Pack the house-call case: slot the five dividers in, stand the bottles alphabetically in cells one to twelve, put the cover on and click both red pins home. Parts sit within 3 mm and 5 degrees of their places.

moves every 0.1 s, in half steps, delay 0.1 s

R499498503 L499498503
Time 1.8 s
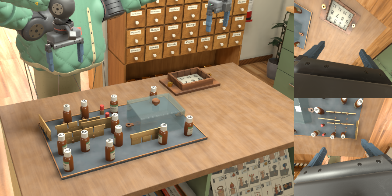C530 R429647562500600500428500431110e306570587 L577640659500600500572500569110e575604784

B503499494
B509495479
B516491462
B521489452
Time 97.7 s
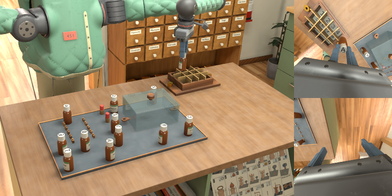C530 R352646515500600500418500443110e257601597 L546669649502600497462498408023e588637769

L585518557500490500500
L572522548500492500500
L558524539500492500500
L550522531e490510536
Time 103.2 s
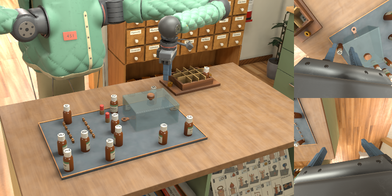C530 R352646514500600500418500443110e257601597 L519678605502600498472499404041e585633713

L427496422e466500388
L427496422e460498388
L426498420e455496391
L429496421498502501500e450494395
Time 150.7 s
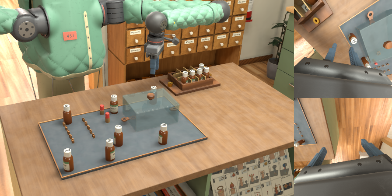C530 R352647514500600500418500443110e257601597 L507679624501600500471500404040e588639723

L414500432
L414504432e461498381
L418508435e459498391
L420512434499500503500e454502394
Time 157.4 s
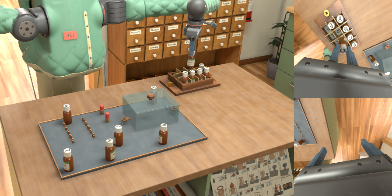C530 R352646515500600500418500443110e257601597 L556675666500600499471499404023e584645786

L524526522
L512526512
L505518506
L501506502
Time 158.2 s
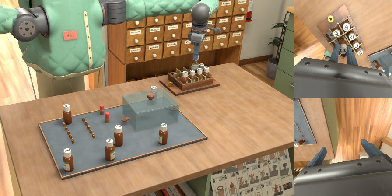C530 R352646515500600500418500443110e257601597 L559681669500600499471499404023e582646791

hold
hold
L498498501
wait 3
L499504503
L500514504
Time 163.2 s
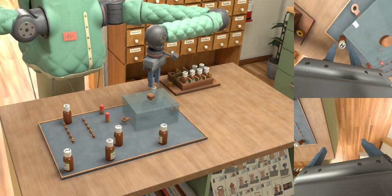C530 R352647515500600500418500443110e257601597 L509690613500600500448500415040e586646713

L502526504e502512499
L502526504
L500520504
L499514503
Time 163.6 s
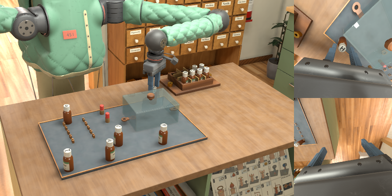C530 R352647515500600500418500443110e256600597 L509696614500600500448500415040e586648713

L501502502
hold
L499496503498500501460
L499496503
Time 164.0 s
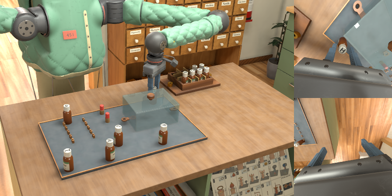C530 R352647514500600500418500443110e256600597 L509696614500600499448500415032e587649713

hold
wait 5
L502498504
hold
hold
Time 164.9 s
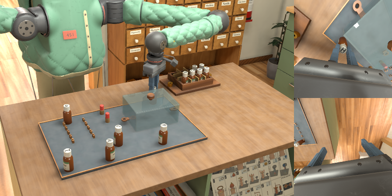C530 R352647515500600500418500443110e256600597 L509696614500600499448499415023e587649714

hold
L502488504
L503476505
L506460508
L509450514500498500500
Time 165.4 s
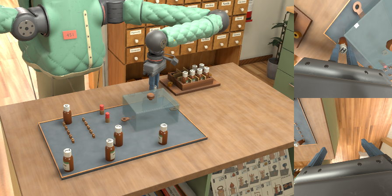C530 R352647514500600500418500443110e256600597 L510693614500600499448499415023e587647714

L515444522
L520442528500496500500
L529438537500494500500
L536434547500494500500e505468548
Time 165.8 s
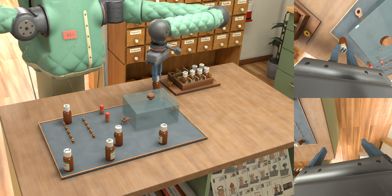C530 R352647515500600500418500443110e256600597 L513681619500600499450499414023e588642721

L545436556500492500500
L551446564502490499500
L558458574500490500500
L562472579500488500500
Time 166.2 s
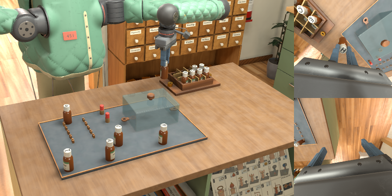C530 R352646515500600500418500443110e256601597 L523669631500600499455500411023e590638739

L566484582500488500500e500502602
L564496583500488500500
L561512577500488500500
L556526571502490499500
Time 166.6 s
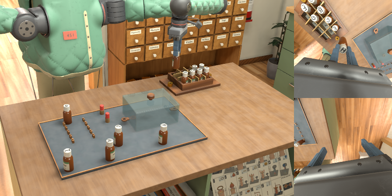C530 R352646515500600500418500443110e256601597 L537667648500600499464499407023e589640763

L548530559502492499500
L538528548500492500500
L531526541500494500500
L528526535500496500500
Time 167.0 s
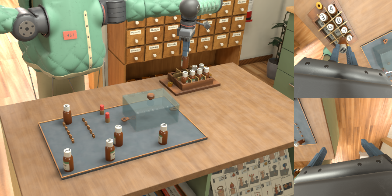C530 R352647515500600500418500443110e256601597 L546673659500600499469500405023e587643776

L517528523e493502528
L507528510500498500500e498502510
L502518504
L499510503
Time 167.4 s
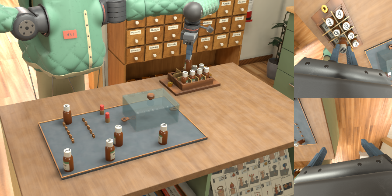C530 R352646515500600500418500443110e256601597 L550680664500600500471500404023e585645784

hold
hold
hold
L501504502
L502514504
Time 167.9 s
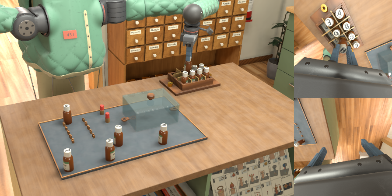C530 R352646515500600500418500443110e256601597 L550681664500600500471500404023e585645784

L502528504
L499538503
L501544502
L501542502
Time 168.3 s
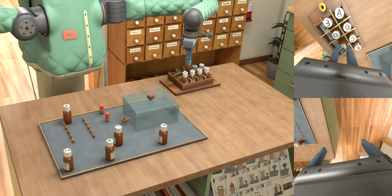C530 R352647515500600500418500443110e256600597 L550688664500600500471500404023e584647785

L499532503
L499518503500500500510
L501506502500500500508
L501500502
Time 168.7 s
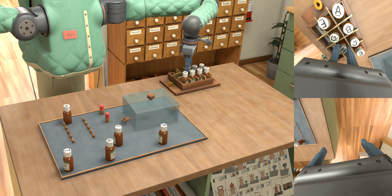C530 R352646515500600500418500443110e256600597 L550694664500600500471500404033e584649785

hold
hold
hold
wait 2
L499486503
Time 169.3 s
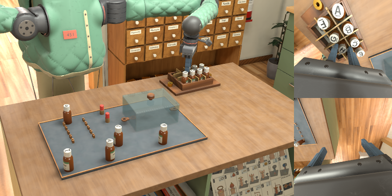C530 R352647515500600500418500443110e256600597 L550694664500600500471500404031e584649785

L499474503
L496462497
L492454488500500500509
L485456474
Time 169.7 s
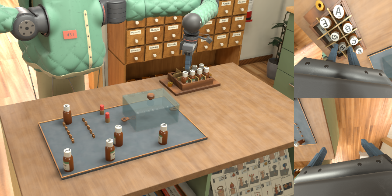C530 R352646515500600500418500443110e256600597 L550689663500600500471500404031e585647783

L477462462e515484439
L470456452
L468450447
L460458435
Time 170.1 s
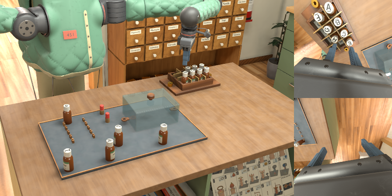C530 R352647514500600500418500443110e257600597 L545679654500600500471500404040e588643769

L452468419
L446482410e509484376
L444490407
L446494406
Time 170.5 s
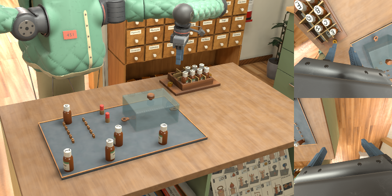C530 R352647514500600500418500443110e256600597 L534674636500600500471500404040e590640744

L444498407
L445498409e485492381
L446498406
L446496406
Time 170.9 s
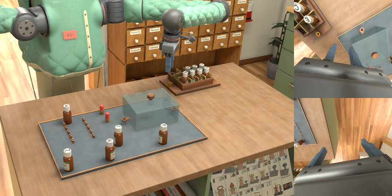C530 R352647514500600500418500443110e256601597 L522674615500600500471500404040e587638718

L444496407
L446498406e463496385
L446498406e458492389
L446498406
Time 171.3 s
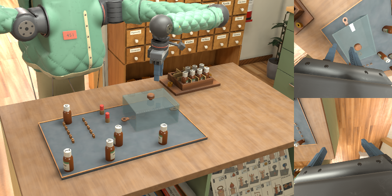C530 R352647514500600500418500443110e256601597 L512674596500600500471500404040e582637700

L444498407
L446500410
L447502408e441500400
L447506408e440502407
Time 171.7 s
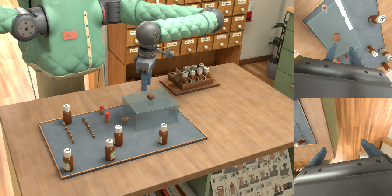C530 R352647514500600500418500443110e256600597 L500674575500600500471500404040e572636678

L448508410e433502406
L448516410e429510407
L450520413e432516417
L458526427e436518426
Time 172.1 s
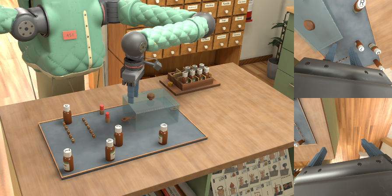C530 R352647514500600500418500443110e256600597 L487677553500600501471501404040e555636655

L468528442e446516442
L474526455
L476522458
L484522470
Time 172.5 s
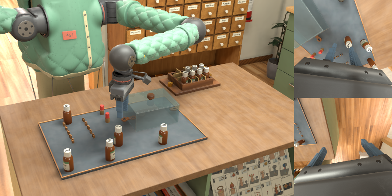C530 R352647515500600500418500443110e256600597 L479684540500600500471500404040e546639646

L490522485
L497516495
L500508500
hold
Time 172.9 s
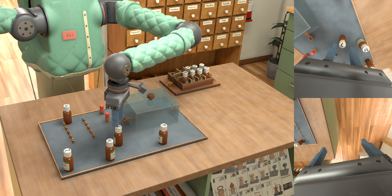C530 R352647514500600500418500443110e256600597 L477688536500600500471500404040e544641644

L500498504
hold
hold
L500506504
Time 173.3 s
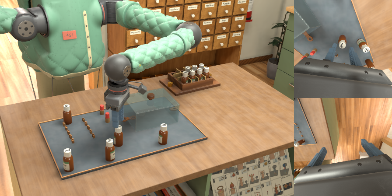C530 R352647515500600500418500443110e256600597 L477689536500600500471500404040e544642644

L501516506
L503526505
L502528504
L499520503
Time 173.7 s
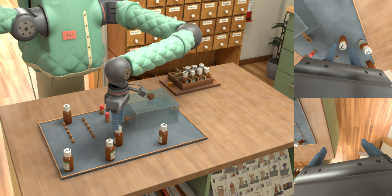C530 R352647515500600500418500443110e256600597 L478693536500600500471500404040e545645644

L499510503
hold
hold
L502496504500500500460
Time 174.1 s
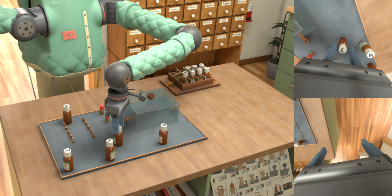C530 R352647514500600500418500443110e256600597 L477696536500600500471500404040e545646644

hold
hold
L499496503
hold
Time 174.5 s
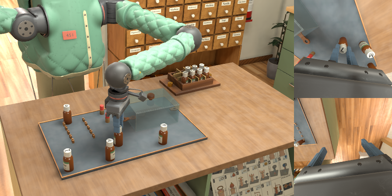C530 R352647514500600500418500443110e256600597 L477696536500600500471500404023e545646644

hold
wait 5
L500482504e489492492
L501470506
L505456511
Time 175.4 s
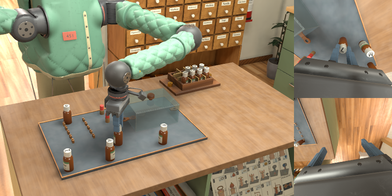C530 R352647514500600500418500443110e256601598 L477693537500600500471500404023e545644644

L509446518
L513442527
L518440538
L524434546e522472523
